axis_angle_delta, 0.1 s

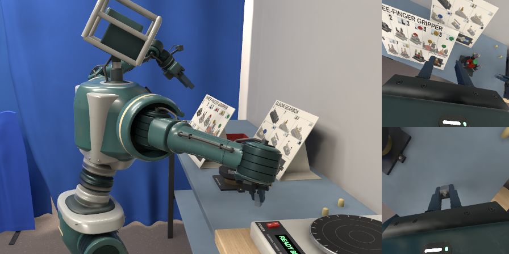R 430 -222 58, 44 22 -87, 45 -89 0, 19. L 442 279 366, 70 -13 -70, -17 -99 1, 50. Base. Camera -377 -1155 580, 49 84 -23, 87 -50 3

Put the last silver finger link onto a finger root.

right position: 0.2 0.5 4.9; rotation: 0.02 0.05 1.00 8.5; gripper: 0.0
left position: 0.0 0.0 0.0
